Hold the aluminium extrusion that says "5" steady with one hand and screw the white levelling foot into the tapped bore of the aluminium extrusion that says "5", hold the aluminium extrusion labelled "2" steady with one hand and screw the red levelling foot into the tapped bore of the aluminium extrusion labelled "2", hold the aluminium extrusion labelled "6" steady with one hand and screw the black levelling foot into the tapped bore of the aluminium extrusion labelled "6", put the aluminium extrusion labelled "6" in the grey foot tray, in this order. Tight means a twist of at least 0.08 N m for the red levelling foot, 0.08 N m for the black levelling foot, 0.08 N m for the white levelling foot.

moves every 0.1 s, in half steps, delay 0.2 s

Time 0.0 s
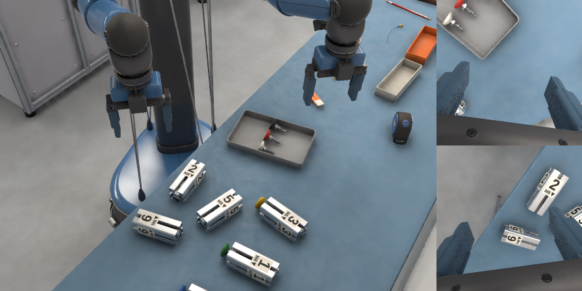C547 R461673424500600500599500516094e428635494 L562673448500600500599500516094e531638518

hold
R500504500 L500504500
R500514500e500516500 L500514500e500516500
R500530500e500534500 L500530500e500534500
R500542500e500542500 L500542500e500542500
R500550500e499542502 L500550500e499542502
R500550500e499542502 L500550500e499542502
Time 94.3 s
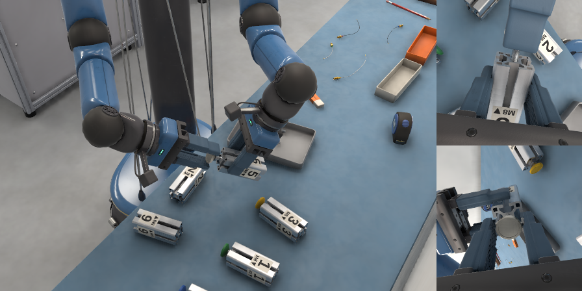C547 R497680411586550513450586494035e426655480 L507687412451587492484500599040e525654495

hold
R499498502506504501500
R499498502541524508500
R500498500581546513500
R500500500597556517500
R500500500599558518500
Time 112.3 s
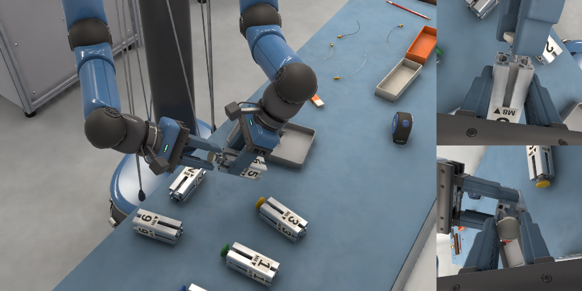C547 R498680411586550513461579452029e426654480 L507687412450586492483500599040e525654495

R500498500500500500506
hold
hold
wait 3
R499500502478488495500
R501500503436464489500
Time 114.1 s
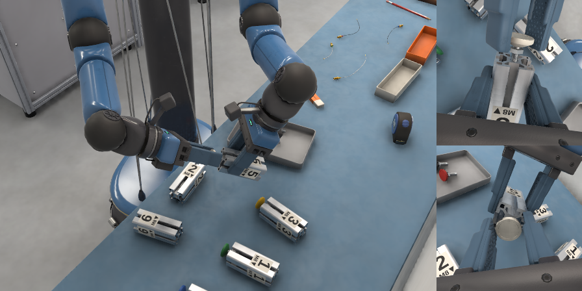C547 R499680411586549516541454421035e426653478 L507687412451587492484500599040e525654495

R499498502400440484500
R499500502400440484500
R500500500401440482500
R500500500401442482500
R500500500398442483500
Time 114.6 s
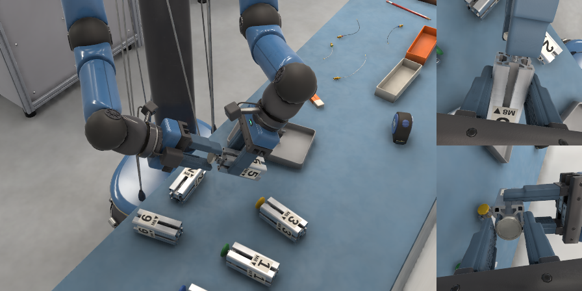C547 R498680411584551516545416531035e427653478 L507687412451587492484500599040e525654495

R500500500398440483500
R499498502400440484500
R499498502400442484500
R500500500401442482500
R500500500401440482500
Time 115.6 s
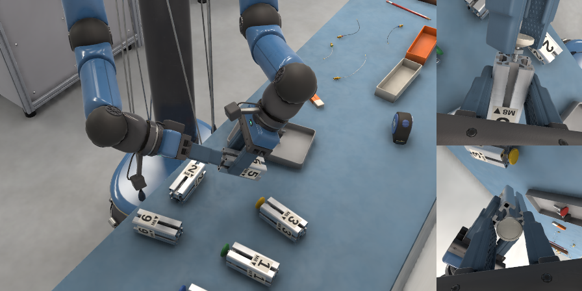C547 R498681411585552512450568554035e426654480 L507687412451587492484500599040e525654495

R499500502463478494500
hold
R500498500
hold
R500498500500500500492
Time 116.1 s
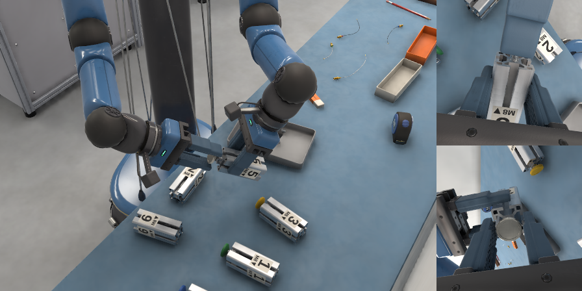C547 R498681410585550512450586494035e426655480 L507687412451587492484500599040e525654495

hold
hold
hold
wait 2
R501500503523514503500
R501500503564538511500
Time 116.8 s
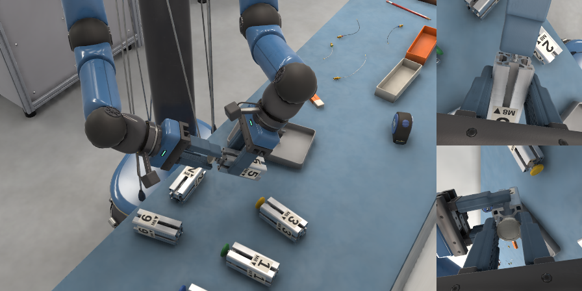C547 R498680410585550512450586494029e426654480 L507687412451587492484500599040e525654495

R499500502591554516500
R499498502598558515500
R502498501600558516500
R502498501600558516500
R502498501600558516500
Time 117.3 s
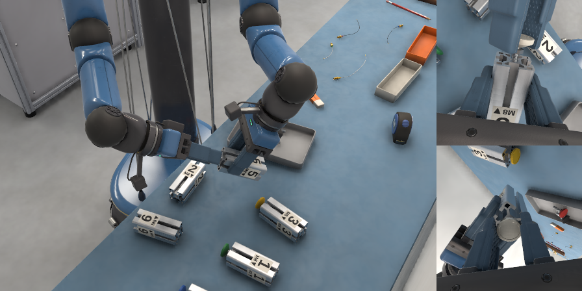C547 R498681411585551513455557568029e426655480 L507687412451587492484500599040e525654495

R501498503600558516500
R499498502600558516500
R500498500600558516500
R502498501600560516500
R502498501600560516500
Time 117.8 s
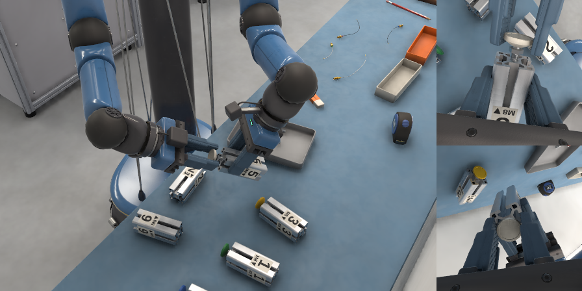C547 R498681411584551515498476597029e427654479 L507687412451587492484500599040e525654494

R502498501600558516500
R500498500600558516500
R500498500600558516500
R501498498600560516500
R501498498600560516500
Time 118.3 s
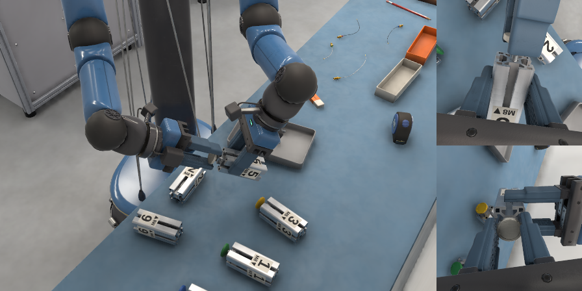C547 R499681411585550516548413514029e427653479 L507687412451587492483500599040e525654495

R500498500600558516500
R500498500600558516500
R501500498600560516500
R501500498600560516500
R500500500600560516500
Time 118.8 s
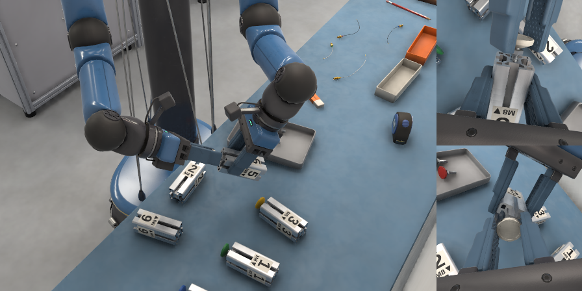C547 R499680411586549515538458417029e426654479 L507687412451587492483500599040e525654494

R500500500599558518500
R500500500599558518500
R500500500600560516500
R500500500600560516500
R500500500577546513500
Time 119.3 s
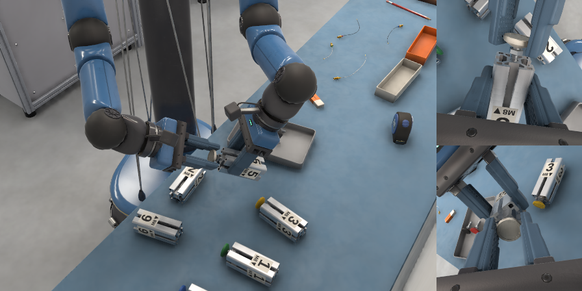C547 R499680411586549513484550415029e426654480 L507687412451587492484500599040e525654495

R500498500537522506500
hold
hold
R501498503498500499506
hold
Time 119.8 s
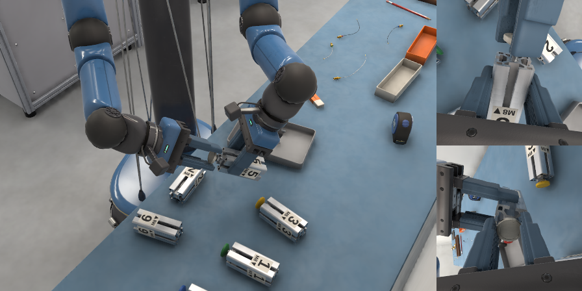C547 R499680410586550512461579453029e426655480 L507687412451587492484500599040e525654495

hold
hold
R500500500494494499500
R500500500458474494500
R500498500419454487500
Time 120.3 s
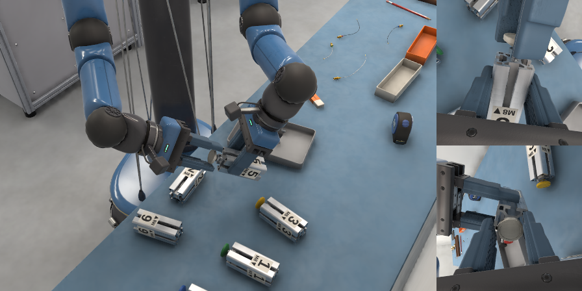C547 R499680411586549512462579451035e426655481 L507687412451587492484500599040e525654495

R499498502403444483500
R499498502400442484500
R499500502400442484500
R499500502400440484500
R499500502400440484500
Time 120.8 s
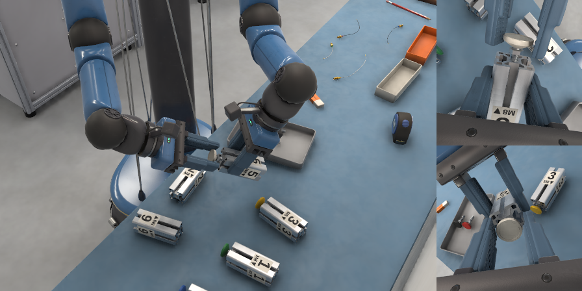C547 R499680411586549513505518402035e426654480 L507687412451587492484500599040e525654495

R500500500401440482500
R499500502401442482500
R497498501398442483500
R499498502398440483500
R500498500400440484500
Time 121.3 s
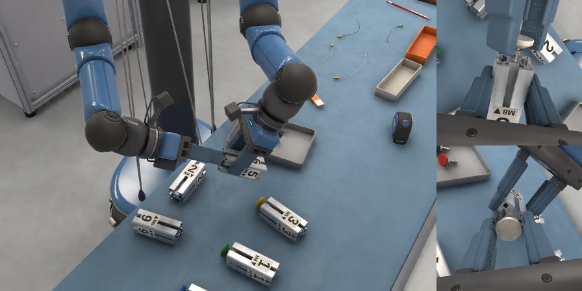C547 R499681411586549516549432445035e426653479 L507687412451587492484500599040e525654495

R500500500400442484500
R499500502400442484500
R499500502400442484500
R500498500401440482500
R500500500401440482500
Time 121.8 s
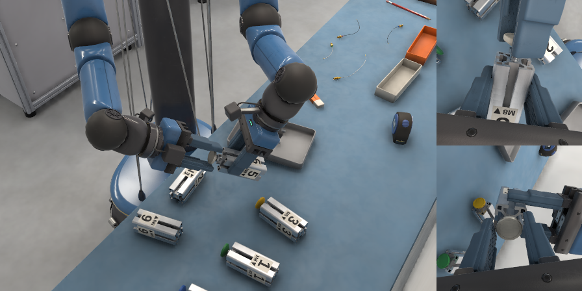C547 R499681411585551516541419541035e427653478 L507687412451587492484500599040e525654495

R500500500400442484500
R500500500400442484500
R499498502400442484500
R499498502400442484500
R500500500400442484500
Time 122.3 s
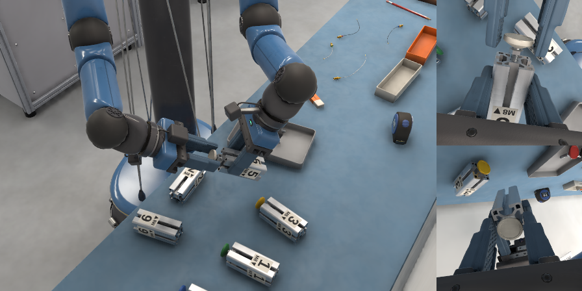C547 R499681411584552514483500599035e427654479 L507687412451587492484500599040e525654495

R500500500401440482500
R500498500401440482500
R498498499398442483500
R499500502406446485500
R499500502442466490500
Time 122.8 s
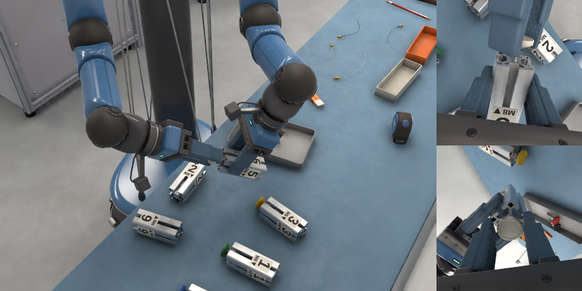C547 R499681411585551513449573545035e426654480 L507687412451587492484500599040e525654495

R500498500
hold
R500498500500500500500
hold
R499498502500500500492
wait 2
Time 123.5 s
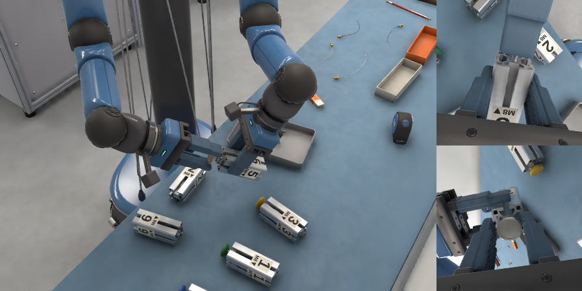C547 R498680410585551512450586494035e426655480 L507687412451587492484500599040e525654495

hold
R502500501
hold
R500500500506504501500
R500500500542524506500
R500500500581548513500
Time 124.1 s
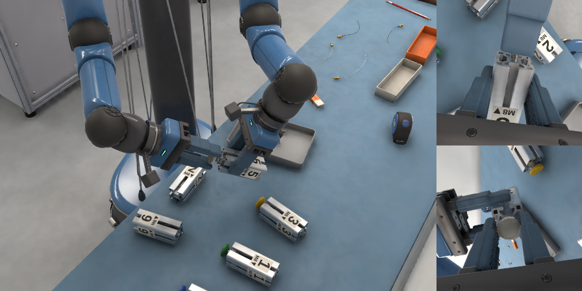C547 R498681411585551512450586494029e426655480 L507687412451587492484500599040e525654495

R499498502597558517500
R501498503599558518500
R502500501600558516500
R502500501600558516500
R499500502600558516500
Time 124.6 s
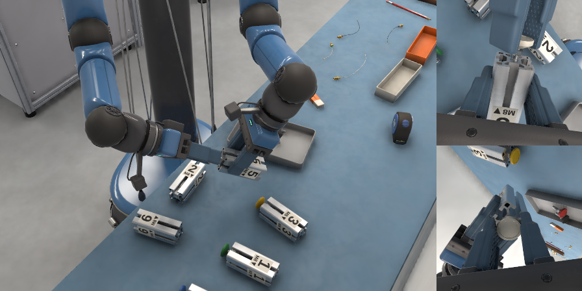C547 R498681411585552513452564560029e426654480 L507687412451587492484500599040e525654495

R501498503600560516500
R502498501600560516500
R502498501600558516500
R502498501600558516500
R502498501600558516500
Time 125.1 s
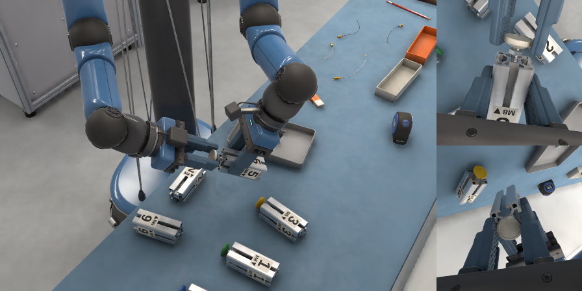C547 R498681411585551515504466594029e426654479 L507687412451587492484500599040e525654495

R502498501600558516500
R500498500600558516500
R500498500600558516500
R502498501600560516500
R502498501600560516500
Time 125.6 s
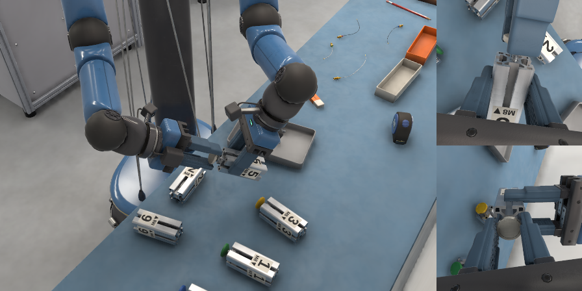C547 R499681411585550516546414524029e426653478 L507687412451587492483500599040e525654495

R502498501600558516500
R501500498600558516500
R501500498600558516500
R500500500600560516500
R500500500600560516500
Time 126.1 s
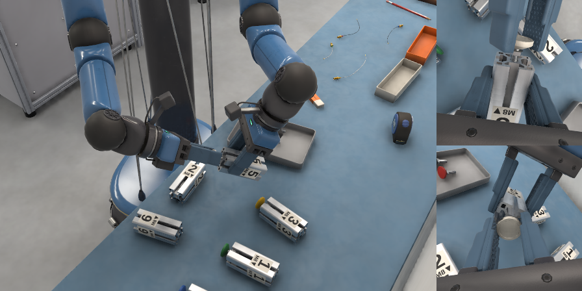C547 R499680411586549515541450424029e426654479 L507687412451587492483500599040e525654494

R500500500600558516500
R500500500600558516500
R502500501599560518500
R502500501593556517500
R502498501558534510500
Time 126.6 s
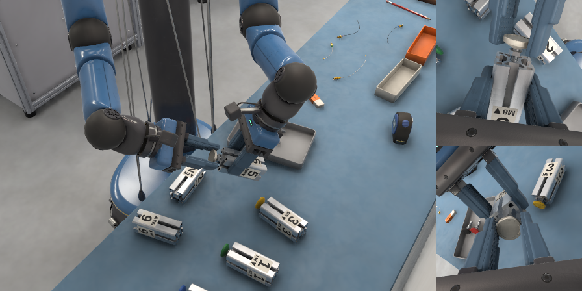C547 R499680411586549513484550415029e426654480 L507687412451587492483500599040e525654495

hold
R500498500503502499500
hold
R500500500500500500506
hold
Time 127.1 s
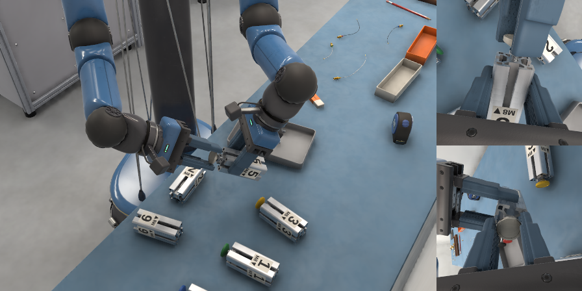C547 R499680411586550512461579452029e426655480 L507687412451587492484500599040e525654495

hold
hold
hold
hold
R499498502492496498500
R501498503456474493500
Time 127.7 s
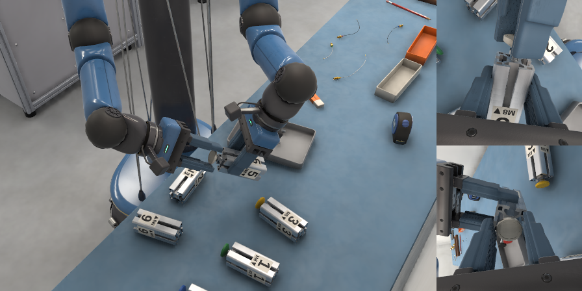C547 R499681410586550512461579452035e426655480 L507687412451587492484500599040e525654495

R501498503419452487500
R499498502405444484500
R499500502401442482500
R500500500401440482500
R500498500400440484500
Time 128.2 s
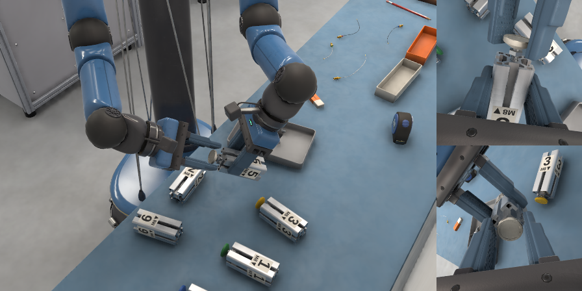C547 R499680411586549513488545412035e426655480 L507687412451587492484500599040e525654495

R499498502400442484500
R499500502398442483500
R499500502401442482500
R499500502401442482500
R499500502400440484500
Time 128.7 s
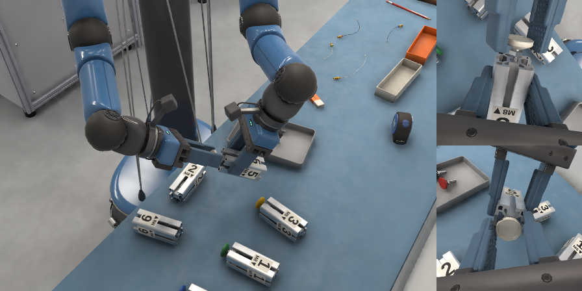C547 R499680411586549515540453422035e426654479 L507687412451587492484500599040e525654495

R499500502400440484500
R500498500400442484500
R500498500400442484500
R501498503400440484500
R499498502401440482500
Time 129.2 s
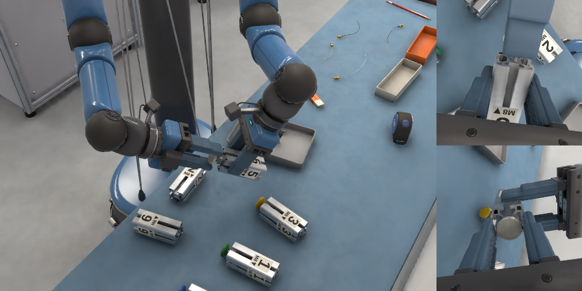C547 R499681411585550516547414520035e427653478 L507687412451587492484500599040e525654495

R500500500401442482500
R500500500398442483500
R499500502398442483500
R499500502400442484500
R500500500400442484500
